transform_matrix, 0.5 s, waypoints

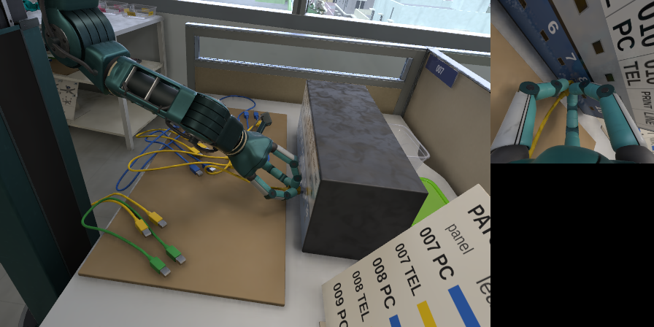R 488 -39 56, 82 -4 -57, 25 -88 41, 4, tips 0 -15 149, 3 1 145, -11 6 150. Base. Camera 395 -535 442, -2 82 -57, 100 7 7
matrix: 0.513 0.245 0.823 0.488 0.477 -0.878 -0.035 -0.039 0.714 0.410 -0.568 0.056; gripper: 0.004; thumb: 0.000 -0.015 0.149; index: 0.003 0.001 0.145; middle: -0.011 0.006 0.150
base: 0.000 0.000 0.000

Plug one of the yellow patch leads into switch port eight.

matrix: 0.520 0.247 0.818 0.500 0.471 -0.881 -0.033 -0.041 0.713 0.403 -0.574 0.054; gripper: 0.021; thumb: 0.000 0.009 0.134; index: -0.022 -0.012 0.123; middle: 0.021 -0.013 0.121
base: 0.001 0.000 0.001
